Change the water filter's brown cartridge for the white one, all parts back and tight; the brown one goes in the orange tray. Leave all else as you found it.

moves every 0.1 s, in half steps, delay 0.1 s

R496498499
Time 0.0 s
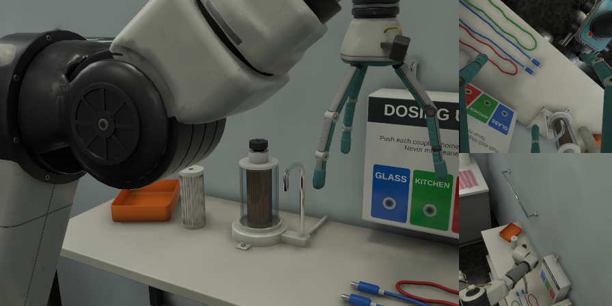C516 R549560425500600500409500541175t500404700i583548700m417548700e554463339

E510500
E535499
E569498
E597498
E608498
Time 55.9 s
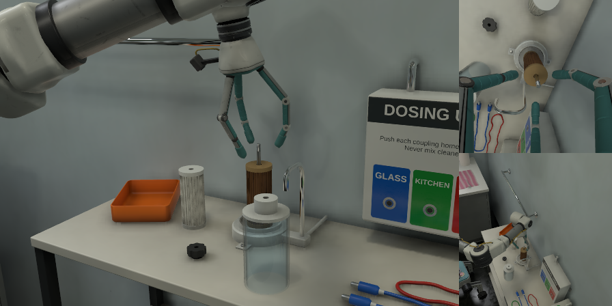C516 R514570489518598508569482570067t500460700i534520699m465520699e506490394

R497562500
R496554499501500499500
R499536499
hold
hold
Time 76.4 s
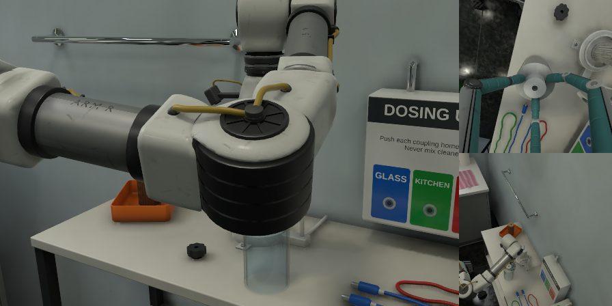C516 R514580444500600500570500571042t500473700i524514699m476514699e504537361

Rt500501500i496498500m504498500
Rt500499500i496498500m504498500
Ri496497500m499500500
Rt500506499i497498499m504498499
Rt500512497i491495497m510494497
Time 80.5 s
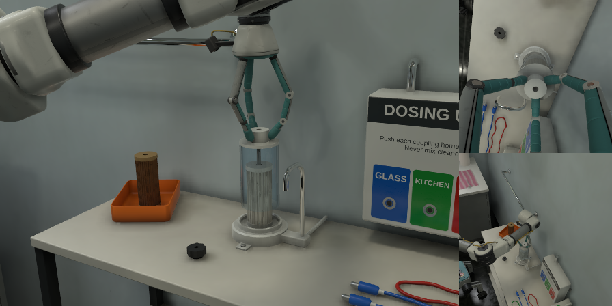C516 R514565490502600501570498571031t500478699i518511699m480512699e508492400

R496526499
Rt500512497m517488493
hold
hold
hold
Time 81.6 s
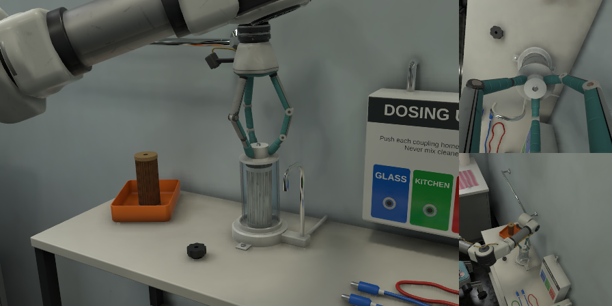C516 R514572490502600501570498571031t500478699i519511699m481511699e508494400

R497512497
R499512499
R499508499
hold
hold
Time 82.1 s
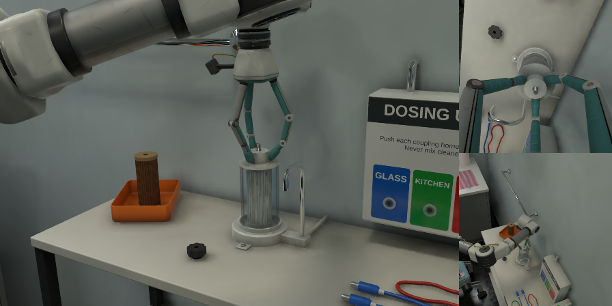C516 R514574490502600501570497571031t500478699i519511699m481511699e509495400

R496500499t500509498i488492496m513491496
R496498499t500503499i496497499m504497499
Rt500499500i501500500m499500500
Rt500499500i501501500m499501500
Rt500498500i502501500m499501500
R497492497t500498500i502501500m498501500
R497470497t500494500i505503500m495502500
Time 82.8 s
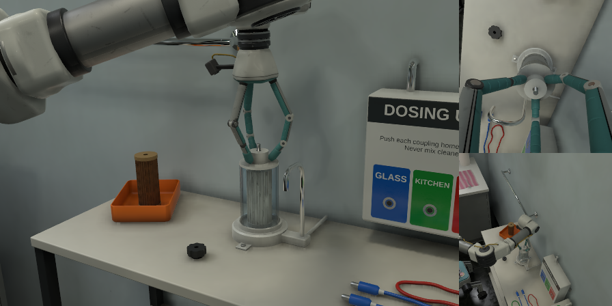C516 R514575490502600501570498571035t500476699i520512699m479513699e509495400

R496446499t500493500i506503500m494503500
R494430497i506503500e496486499
R489432495499500501500e497490497
R471462478
R454496461
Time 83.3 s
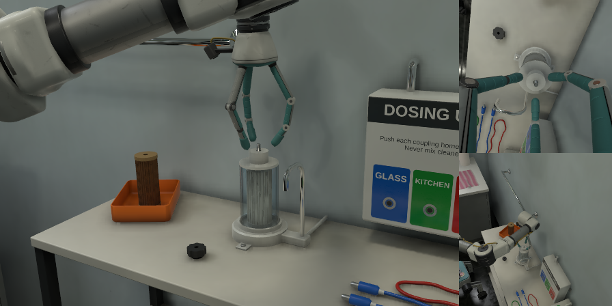C516 R514566489502600501570498571051t500468699i528516699m472516699e508493399

R437534445
R424560435
R418580435
R415590438
R417598445499500501500
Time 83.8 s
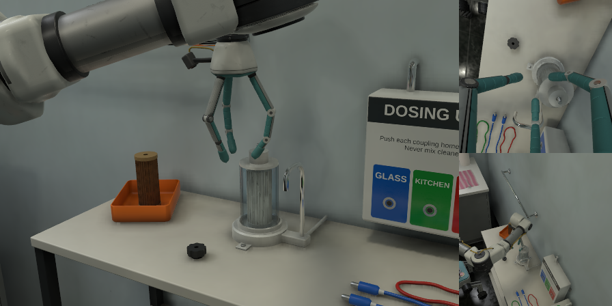C516 R504570481502600501570498571051t500468699i528516699m472516699e509498390

R421604452e508550474
R427610463499500504500e508544486
R436614472e507536498
R450602480t500499500e506530508
R466584487
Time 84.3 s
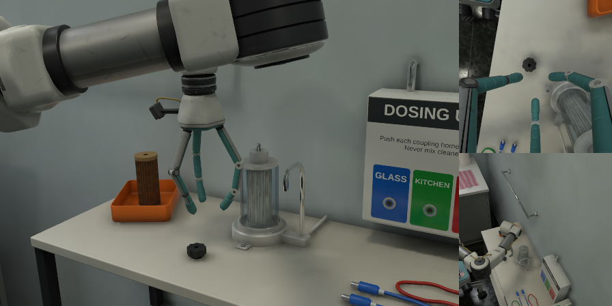C516 R488593471501600500570499571051t500468699i528516699m472516699e510506387

R479552493
hold
R494508497
hold
hold
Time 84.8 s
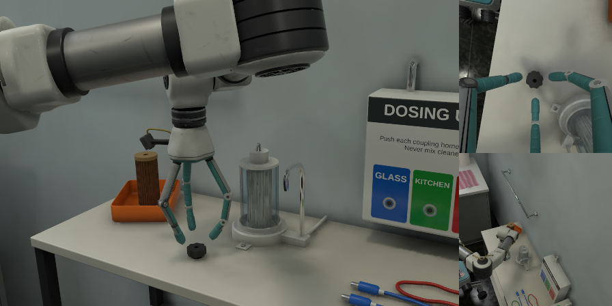C516 R483605469500600500570500571052t500467699i528516699m472516699e511508388

hold
R497516500
R499534499
R499546499
R499544499
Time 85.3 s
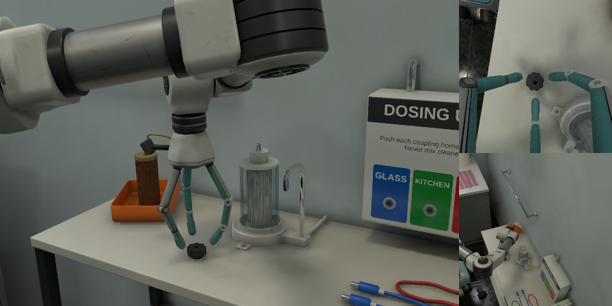C516 R483608469500600500570500571052t500467699i528516699m472516699e511508389

R499532499
hold
hold
hold
hold
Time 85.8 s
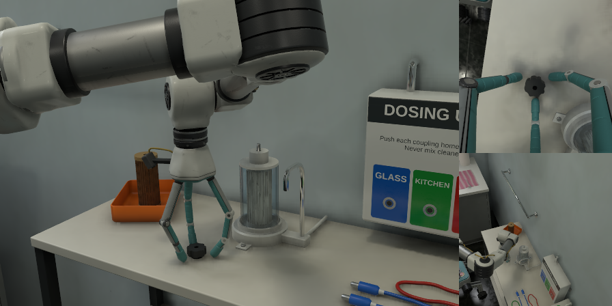C516 R484613469500600500570500571052t500467699i528516699m472516699e512509391

Rt500502500i498499500m502499500
R496498499t500504500i496498500m504498500
Rm504498500
Rt500504500i496498500m504498500
Rt500504500i496498500m504498500
Ri497498500m504498500
Rt500504500i497498500m504498500
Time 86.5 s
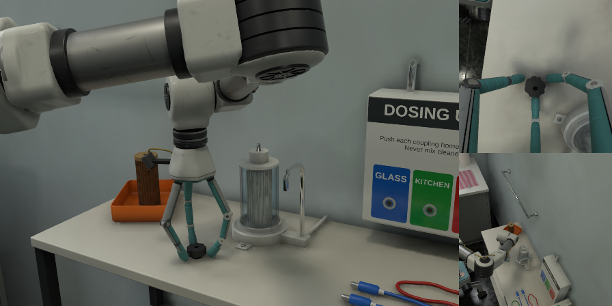C516 R483614469500600500570500571040t500473699i523514699m477513699e512509391

Rt500504500i497498500m504498500
R497496500i497498500m504498500
Rt500499500i496498500m500499500
Rt500505499i492495498m508495498
Rt500513496i484490494m517490493
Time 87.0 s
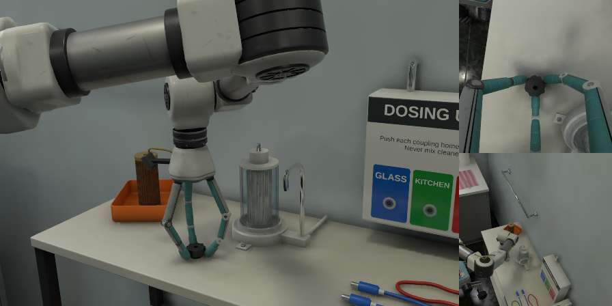C516 R483613469500600500570500571033t500476699i519511700m481511700e512509391

R497494500t500521494i478487491m526487490
R497470500t500519494i478487491m524487490
R499440499500498500500
R500404500500494500500
R504378501500490500500
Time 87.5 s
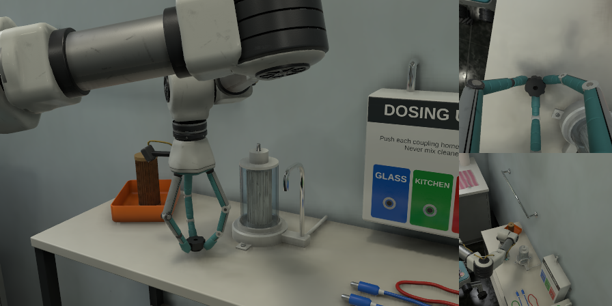C516 R484608469500600500570500571029t500479698i518511699m483511699e511508390

R511362505500488500500e494488469
R524360509499488499500e495486476
R541366518499488499500
R560374527499488499500
R574388541499486499500
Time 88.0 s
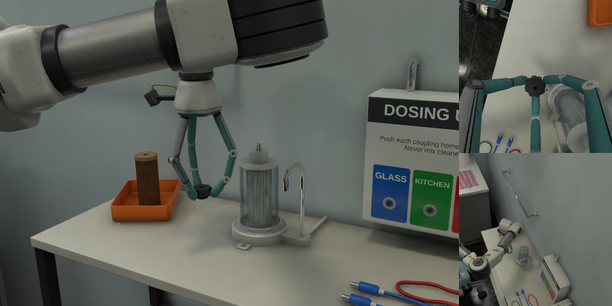C516 R487585471500600500565500576029t500479698i518511699m483510699e510505385

R583398555500486500500
R589410566500488500500
R588420573500488500500
R582440571501488499500
R571462562501488499500
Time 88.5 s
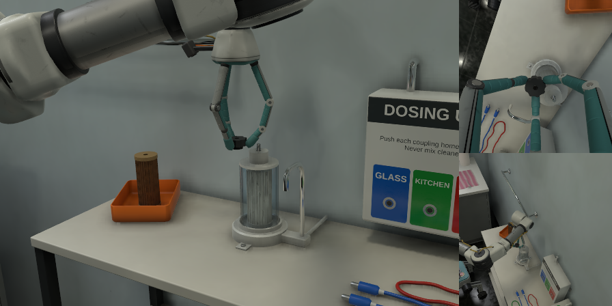C516 R506564483499600500557501582029t500479698i518511699m483511699e508495393

R548492543
R526512525500494497500e503510525
R510518510e504514510
hold
hold
